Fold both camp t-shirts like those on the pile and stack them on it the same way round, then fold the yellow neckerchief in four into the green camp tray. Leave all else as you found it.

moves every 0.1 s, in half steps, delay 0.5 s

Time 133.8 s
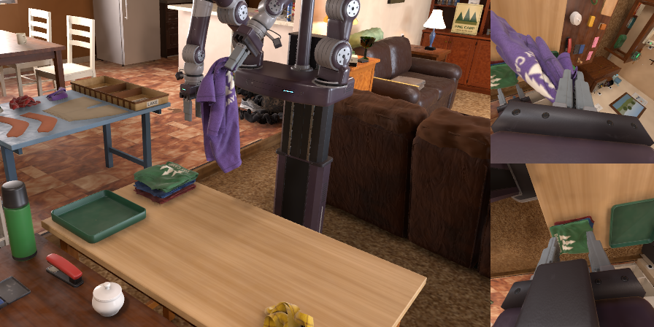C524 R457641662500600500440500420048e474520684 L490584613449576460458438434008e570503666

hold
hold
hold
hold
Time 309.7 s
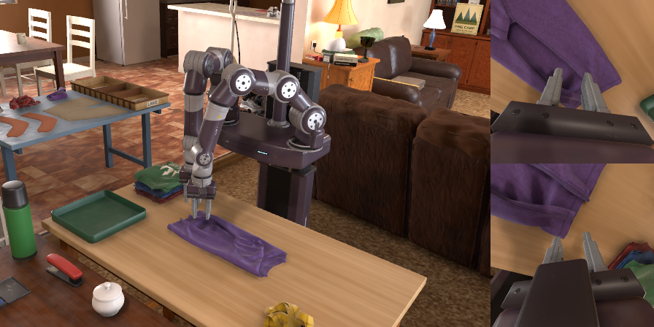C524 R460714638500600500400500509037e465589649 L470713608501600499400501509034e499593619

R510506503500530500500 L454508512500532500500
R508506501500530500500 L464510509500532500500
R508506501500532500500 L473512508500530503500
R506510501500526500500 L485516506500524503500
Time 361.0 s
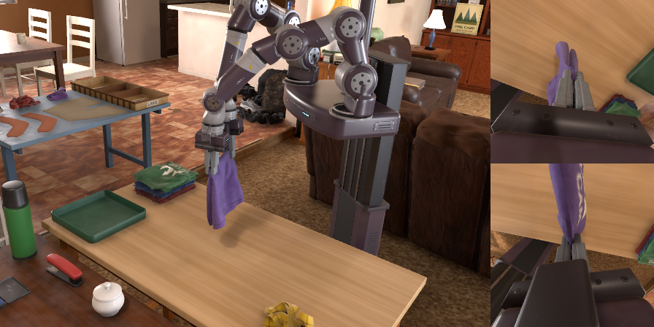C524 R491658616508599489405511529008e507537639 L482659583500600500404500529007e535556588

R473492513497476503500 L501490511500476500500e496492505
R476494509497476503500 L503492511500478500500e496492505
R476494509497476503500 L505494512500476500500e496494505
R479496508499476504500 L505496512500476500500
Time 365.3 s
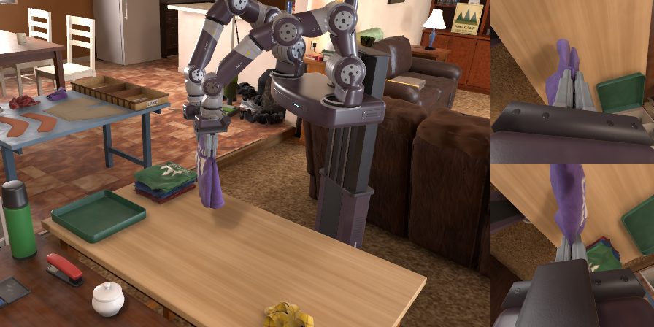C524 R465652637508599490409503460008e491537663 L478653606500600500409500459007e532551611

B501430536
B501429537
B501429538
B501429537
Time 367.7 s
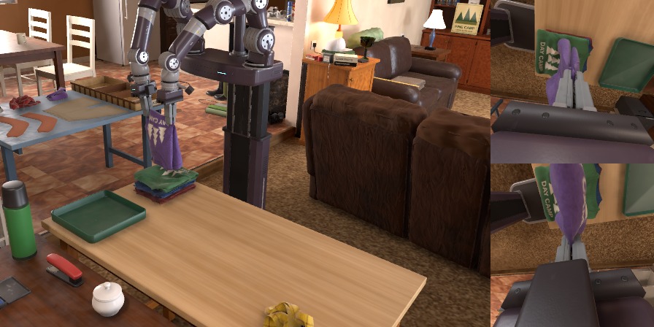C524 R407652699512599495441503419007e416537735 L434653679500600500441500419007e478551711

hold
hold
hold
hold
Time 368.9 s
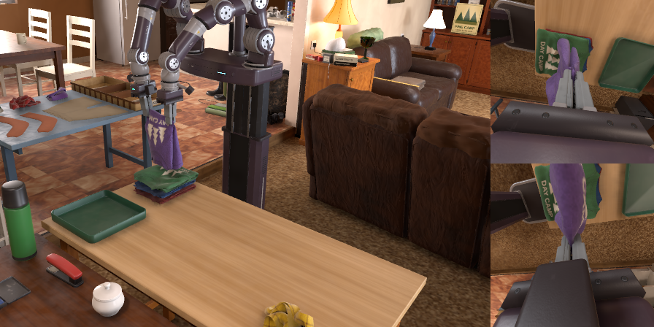C524 R407652699512599495441503419007e415537735 L434653679500600500442500419007e478551712

R465514454486500505500 L469514456490500507500
R469516458488500507500 L473514460490500507500
R472518463488500507500 L474518465490500507500
R475524466486502505500 L476524468492500506500
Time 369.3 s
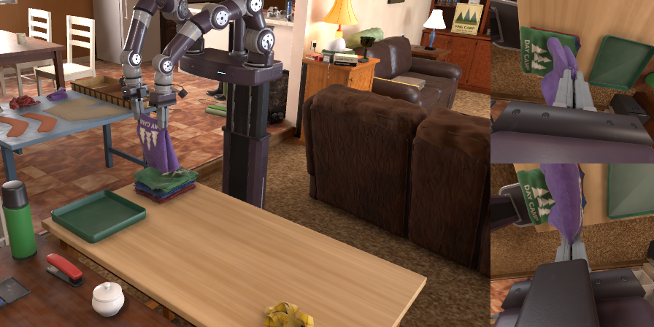C524 R399654688510599489441497419007e412542733 L427655668497600495441494419007e474556707

R477532470490502503500 L477532470492500506500
R481540472492500503500 L478540471492500506500
R484546475491500504500 L482544476492500506500
R486544481491500504500 L486544481494500505500
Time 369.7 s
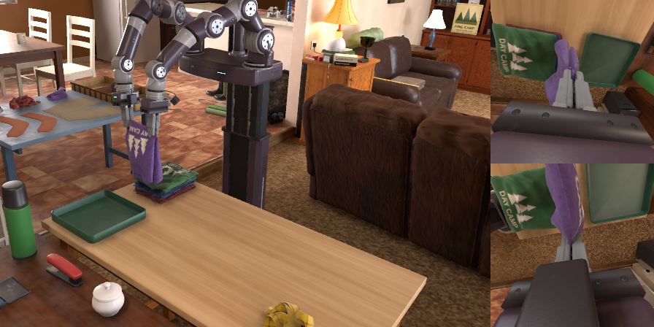C524 R391658677506598481441488420007e409549730 L420659658492599489442487420007e470563702

R490538487492500503500 L489538486494500505500
R496526495494500502500 L496526495
R505514506 L505514506
R514506519 L516508521
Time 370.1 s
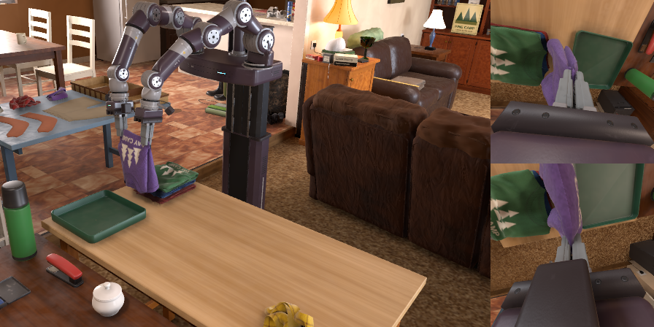C524 R386666670504597475441482422007e407559728 L415667652489598485442481421007e467572699

R526502531500500500500e502496499 L524504532e514492515
R532502539e508482504 L530504540
R535502544502500499500 L533504545502500499500
R533502545 L532504543503500498500
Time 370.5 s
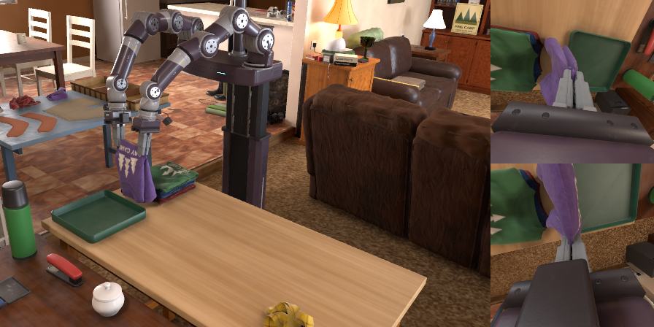C524 R384674668502596471441478423007e405567726 L413675649487597482442478421007e465580697

R531506544504500499500 L533508540503500498500
R529506538 L529506538503500498500
R529508536503498498500 L528508537503500498500
R528510537503498498500 L526510535503500498500
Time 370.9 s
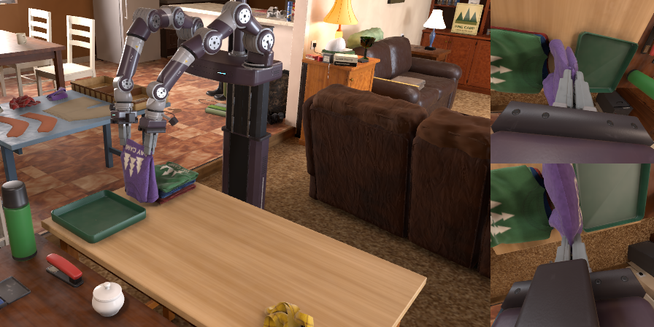C524 R389675674502596471441478423007e406564727 L418676656487597481442477422007e468577701

R528510537503500498500 L526512535505500496500
R526512535504500499500 L526512535
R526514535 L526514535503500498500
R525514534503500498500 L525516534503498498500
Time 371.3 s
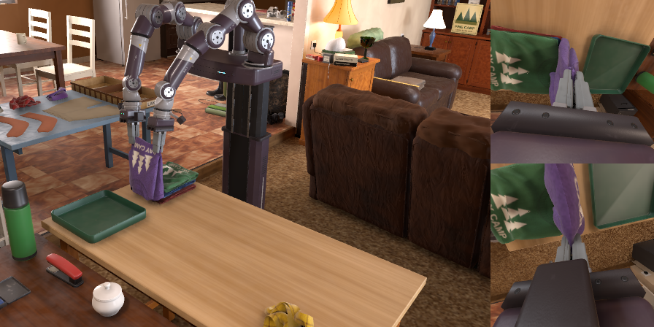C524 R395677683502596473440480422007e409561728 L425678665488598483442480421007e470573704

R524516532503498498500 L523518530503498498500e506508508
R524520532504498499500e502510503 L523520530503500498500e507512510
R523522530504500499500 L523522530503500498500
R523524530503500498500 L522524529504500499500
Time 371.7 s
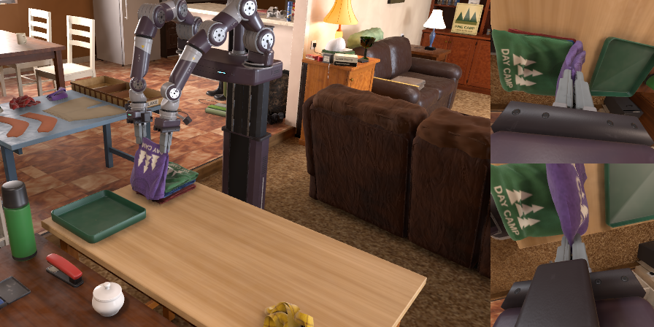C524 R401680691504597476441483421007e411561730 L430681672490598486442483421007e472571707

R523528530503500498500 L522528529505500496500
R520528527504500499500 L520530527503500498500
R519528526 L518528524502500499500
R512516516 L512518516502500499500
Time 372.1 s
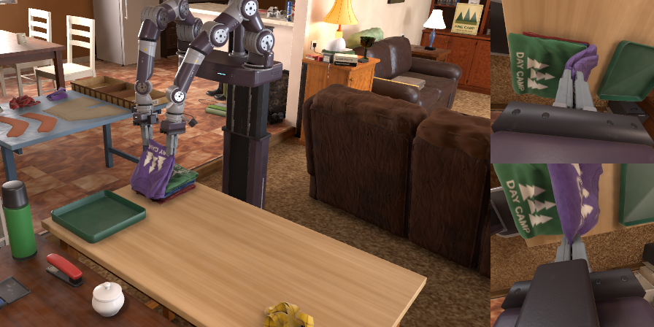C524 R406684697505598479441486421007e413563732 L435685679492599488442486420007e473572710

R505504506 L505504506
hold
hold
L501498502
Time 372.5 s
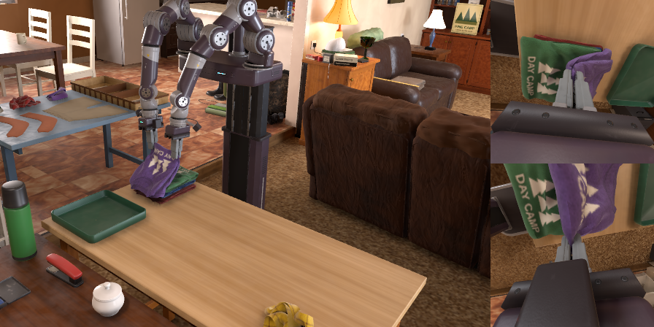C524 R410691703506598482441489420007e415568733 L439692684494599491442489420007e473575711

hold
R506504508502500499500 L505506506
R515518516503500500500 L512518516502500499500
R518528521504498502500 L517528520
R518528524504498502500 L518530521503500500500
R517526522506500501500 L517528522504500499500
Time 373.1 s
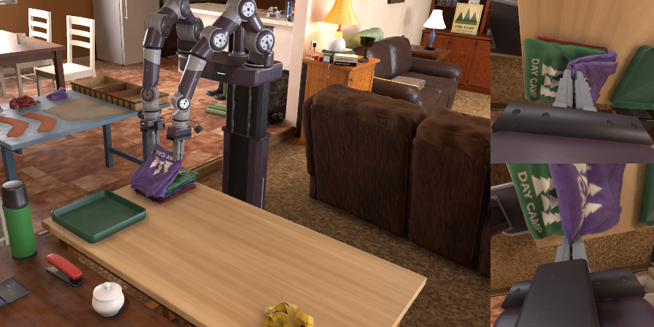C524 R411692705506598483441489420007e416570734 L440693686494599491442490420007e473576711

R517526520506500501500 L516526521
R516526521 L514526519502500499500
R514524519503500500500 L513524518502500499500
R514522519 L513522518502500499500
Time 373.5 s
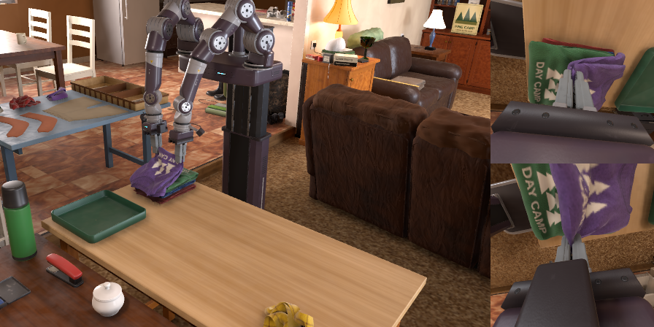C524 R414697708506599485441491420007e417573734 L443698689495600492441491420007e473579712

R513520518 L513522518502500499500
R512518519502500499500 L513520518502500499500
R510516517 L513516518502500499500
R512514516502498499500 L512514516502500499500
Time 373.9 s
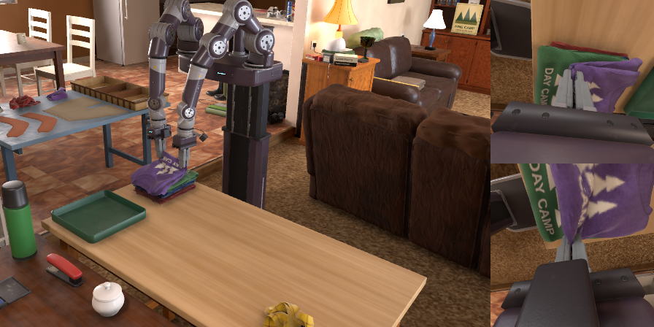C524 R417703712505599488441494420007e420578734 L446705693496600494441493419007e473583712

R512512516502498499500 L512512516503500498500
R510508513503500500500 L508508511
R505504506 L505504506
R502500503
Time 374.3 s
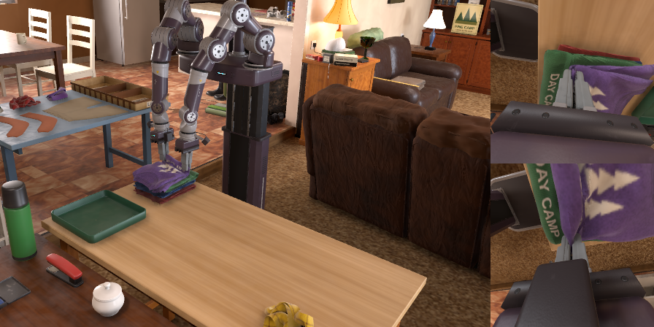C524 R419708715506599490441495420007e421583735 L448709696497600496441495419007e472587713

hold
hold
R502494503 L504494502
R502490503499500498505 L505490504501500502505
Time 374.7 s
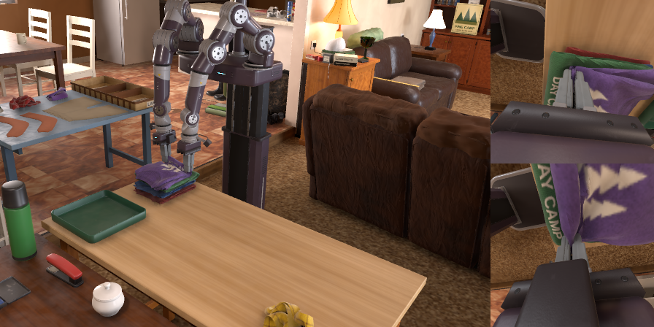C524 R421711718506599492441497419008e423586736 L450712699498600497441496419007e472589713

R502492503 L504492505
R502496503500500500503 L501494502500500500503
hold
R501498502500500500508 L501498502500500500508
hold
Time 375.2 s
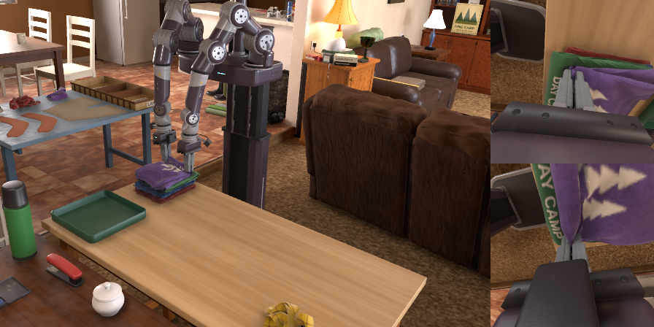C524 R421710718506599491441497419013e423585737 L450711699497600497441496419012e472588713

R501496502500500500508 L501498502500500500508
L501496502
R502496503500500500505 L502496503500500500505
R504496505 L502494503
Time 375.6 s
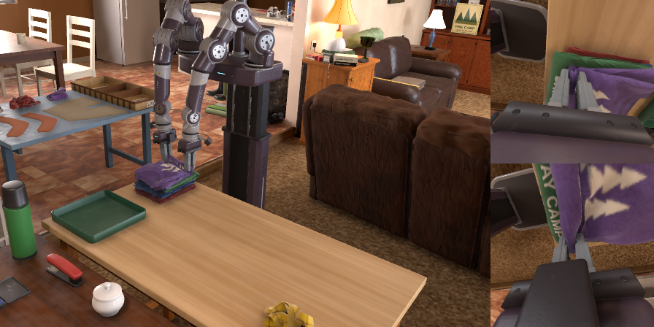C524 R421709718506599491441497419024e423585737 L450711699498600497441496419024e472588713

R502490506500500500503 L502490503502500499503
R503476508 L505478506
R504464509500500500503 L508464507503500498503
R504458509 L509456506
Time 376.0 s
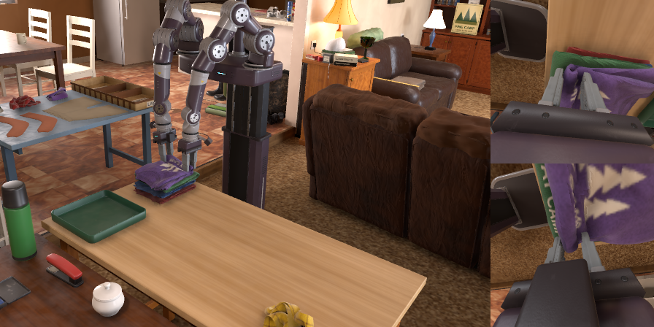C524 R422709718506599491441497419037e423584737 L450710699498600498441497419037e472587713

R500454507 L508454501503500498500
R490456507500500500500 L510456493
R480458507498500501500 L513456480
R469458508 L522458466
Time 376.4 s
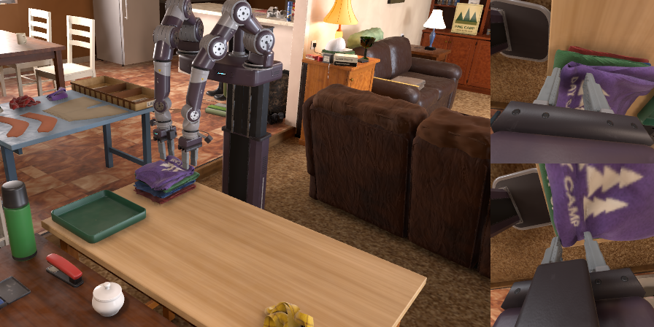C524 R422704720506599491441497419043e423579738 L451706700499600499441498419043e473583714

R457458509498500501503e468462517 L530458453499500498503
R447458512 L536456441
R437456512498500501500 L540456430499500498503
R430456513 L545456419
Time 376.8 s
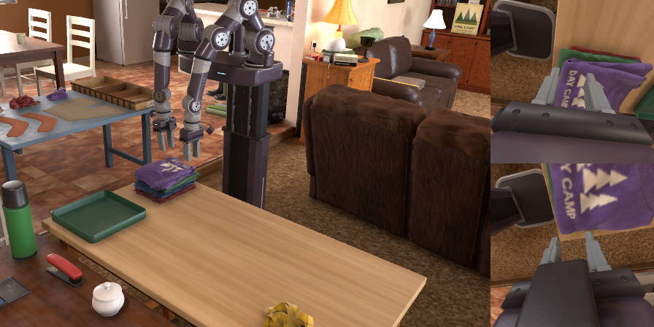C524 R420696721506599491441496419043e423572739 L453697699499600500441500419043e475576713

R428458511498500501500 L545456419
R454474509 L529472448
hold
R500498503 L504498499
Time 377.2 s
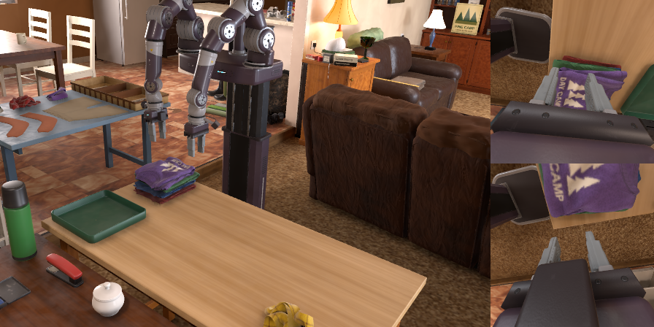C524 R410686723505599489441494419046e416563743 L460688688499600500441500419047e480568708

hold
hold
L487474472498500501500
L473448443495500504500
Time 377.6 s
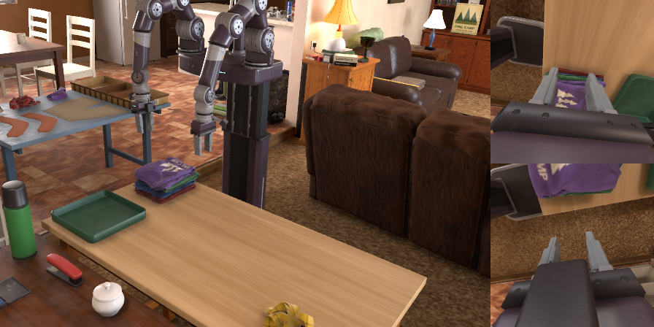C524 R398679724505599488441493420046e405556745 L466681674499600500441500419047e488562702

L467440432494498505500
L467440435494498505500
L468438437495500504500
L468438434495500504500
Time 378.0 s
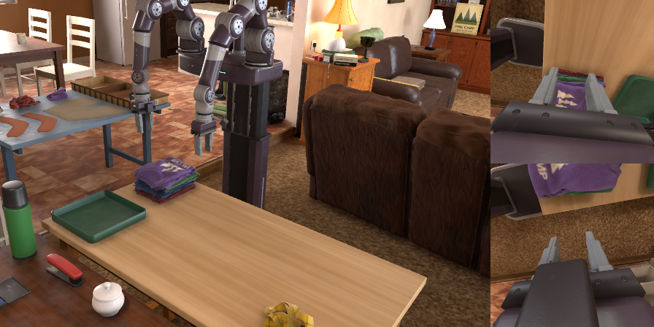C524 R398679724505599488441493420046e405555745 L467680674500600500441500419047e488562702

L468440434492500503500
L468440434492500503500
L469440436494500505500
L471444442494500505500
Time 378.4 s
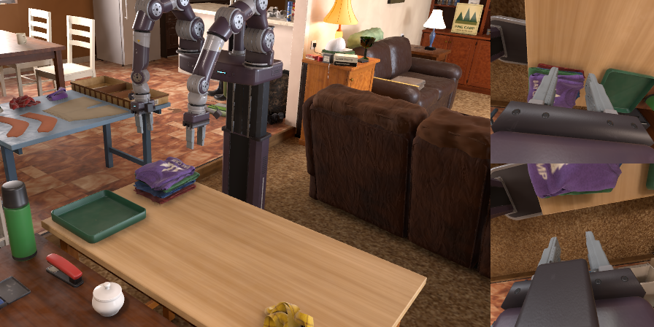C524 R398679724505599488441493420046e405555745 L459667659496600496441494419047e488557699

L482464463
hold
hold
hold
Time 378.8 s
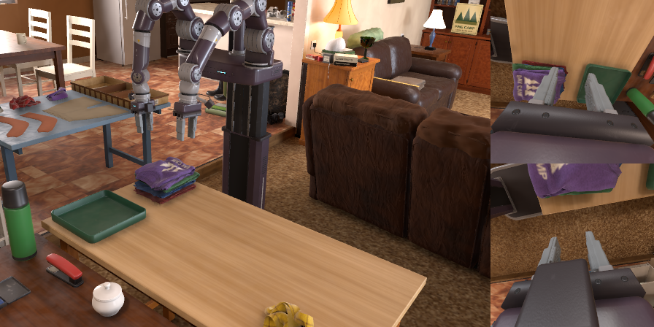C524 R398679724505599488441493420046e405555745 L452654644494599491442489419047e486554695

hold
hold
R500500500
R492498489498500504500
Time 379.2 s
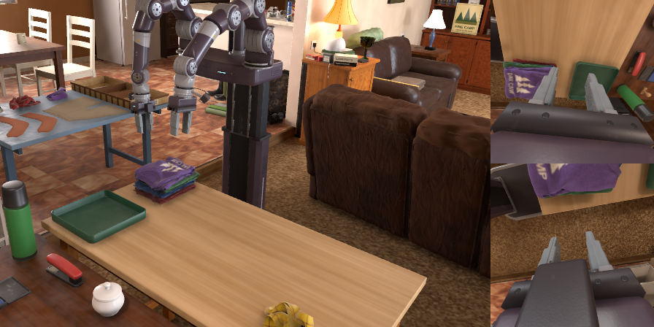C524 R398679724505599488441493420046e405555745 L449648637492599489442487420047e486554692

R477492472493500510500
R461486452490502517500
R451480434490502523500
R441472421489502528500
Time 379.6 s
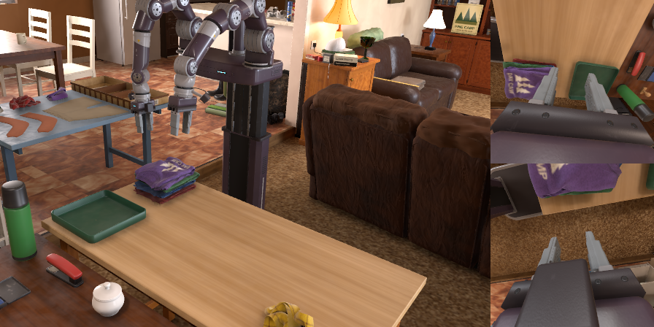C524 R398679724505599488441493420046e405555745 L449648637492599489442487420047e486554692

R437462412490504533500e519494476
R441452411492508533500e526496478 Le499500498
R453444413497510532500e531496474
R470442420501508524500e530494473
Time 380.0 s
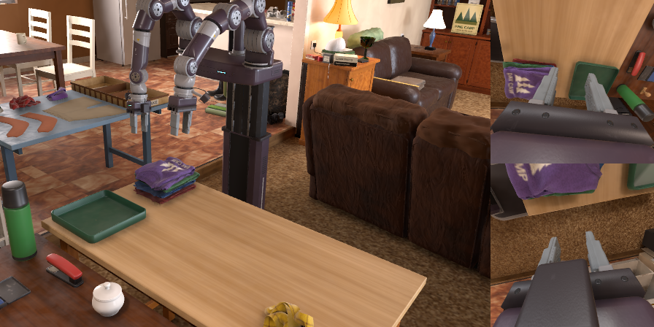C524 R391677716495599483441484421046e406555744 L449648637492599489442486420047e486553692

R492446429505508516500e530496473
R517450435508508507500e532496473
R543454441508506497500e532496473
R564462445508502487500e530496477
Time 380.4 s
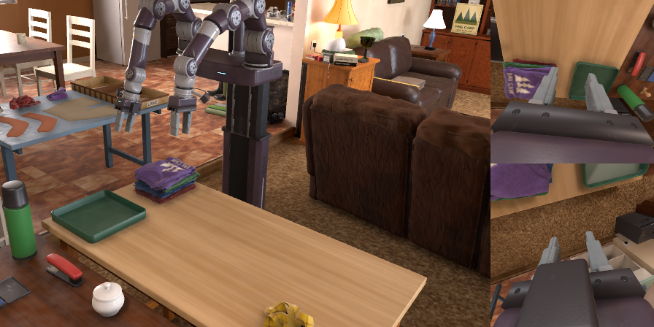C524 R379669697473594479444466425046e410554739 L449648637492599489442486420047e486554692

R579466449507498480500
R587470453505494476500
R586472461504492475500
R576474468502492476500
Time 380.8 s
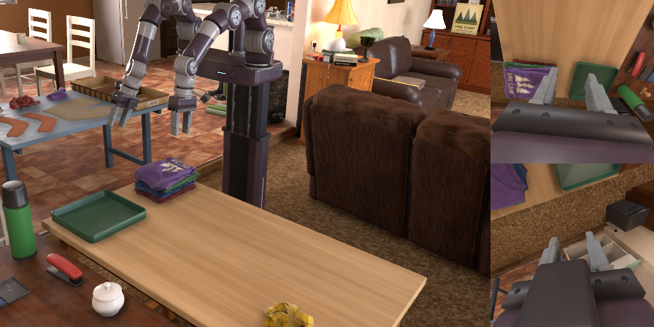C524 R380658682464592485442465426046e416552733 L449648637492599489442487420047e486553692

R559480476500492480500
R539488486499494486500
R516494495
hold
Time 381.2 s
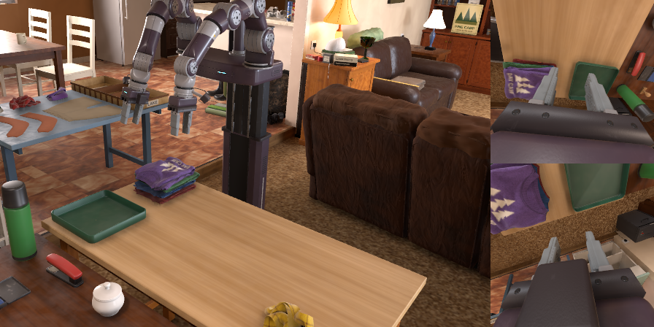C524 R398650671478597489440478423046e423551729 L449648637492599489442487420047e485553692

hold
hold
hold
hold
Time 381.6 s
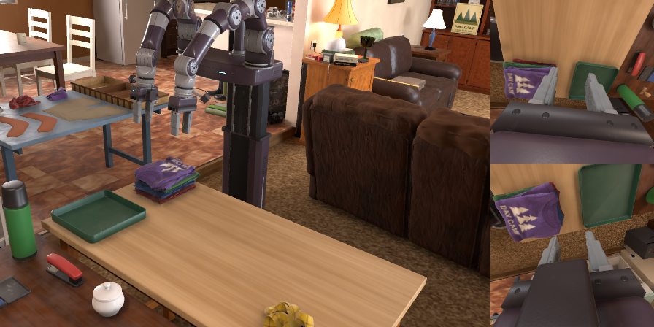C524 R409647666491599489441486420046e427550727 L449648637492599489442487420047e485553692

R499498506
hold
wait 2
R500498503 B500501500
B501505500
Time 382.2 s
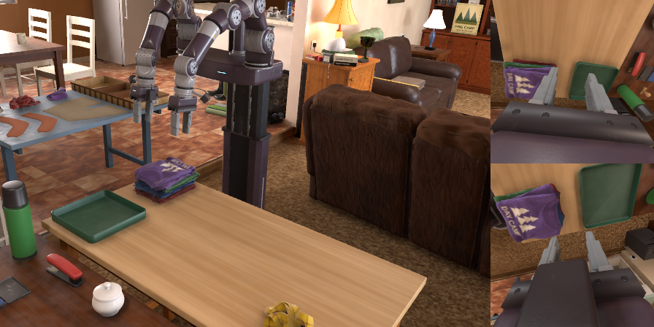C524 R409647666492599489441486420046e427550727 L449648637492599489442487420047e485553692

B503511500
B505517500
B506523500
B507528499
B508532499
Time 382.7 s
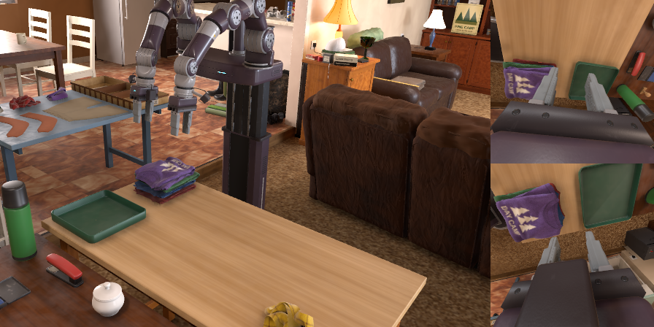C524 R409647666492599489441486420046e427550727 L449648637492599489442487420047e486553692

B510537499
B511542500
B512546500
B513550499
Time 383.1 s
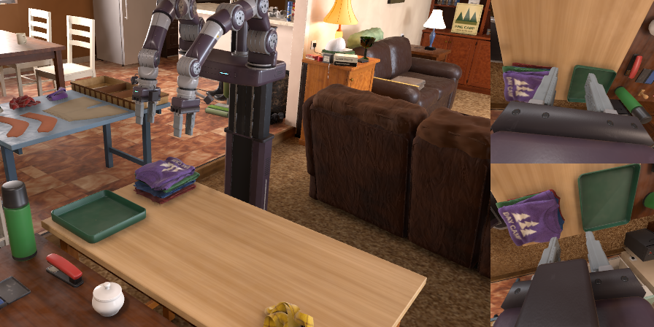C524 R413647661492599489441486420046e431550722 L453648632492599489442487420047e490553686

B514554499
B515557499
B516560499
B516563499
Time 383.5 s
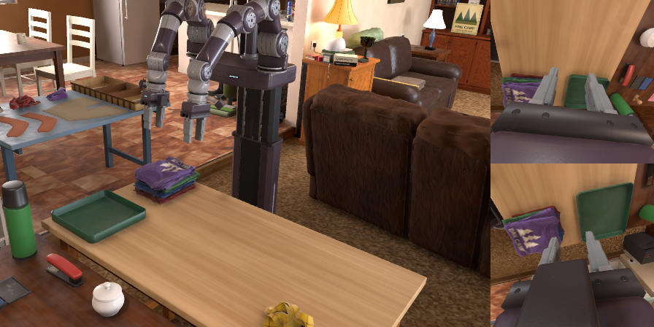C524 R424647648492599489441486420046e442550709 L464648619492599489442486420047e501553674

B516565499
B517566499
B518567499
B518569499
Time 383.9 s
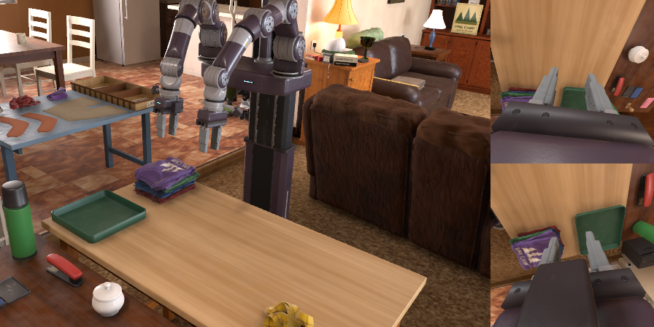C524 R439647629492599489441486420046e457550690 L479648600492599489441487420047e516553655

B518569499
B518569499
B518568499
B517567499
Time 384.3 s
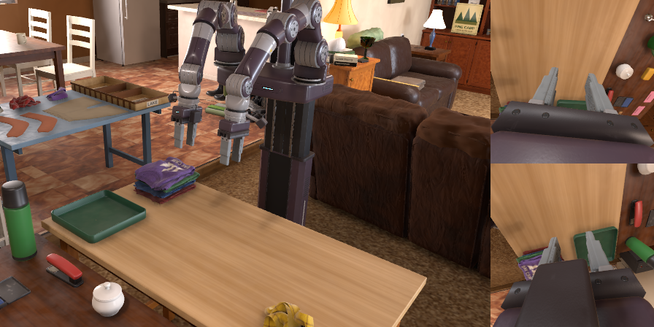C524 R458647607492599489441486421046e475550668 L497648578492599489441487420047e534553633

B517565499
B516563499
B516561499
B515559499
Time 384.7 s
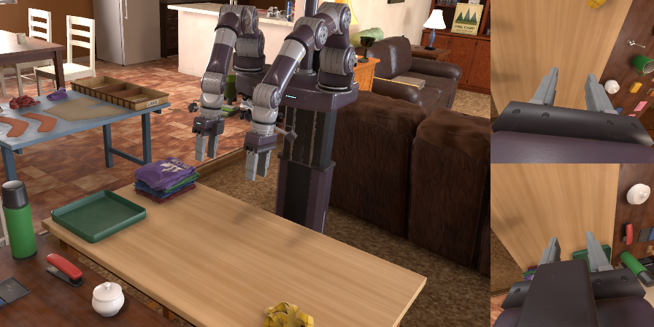C524 R479647580492599489440486421046e500550638 L519648550492599489441487420047e558553602

B514555499
B513552499
B513548499
B512544499
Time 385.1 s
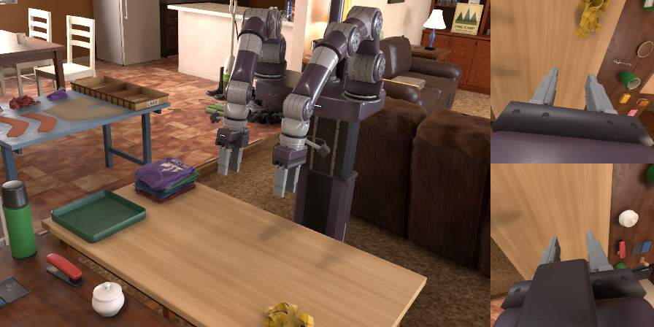C524 R498647557492599489440486421046e518550616 L537649527492599489441487421047e576553580

B510539500
B509534500
B508529499
B506524499
